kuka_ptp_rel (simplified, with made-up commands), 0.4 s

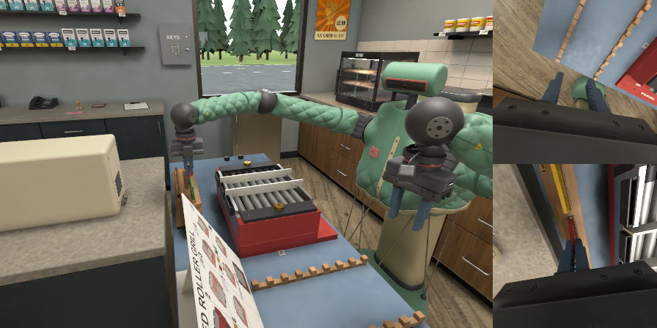R joints 106 13 -101 56 -73 92 -48, 991 -12 197, 0 0 -100, -100 1 0, 4. L joints 114 81 -86 113 105 -113 -130, 582 536 282, 0 0 -100, 24 -97 0, 42. Torso joints 487. Base. Camera 1038 898 613, -26 -88 -40, -96 28 0

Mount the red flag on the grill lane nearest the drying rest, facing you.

R: PTP_REL {A1 0.58, A2 -0.21, A3 0.31, A4 -0.51, A5 0.23, A6 0.79, A7 -0.19}
R: GRIP(0.0)
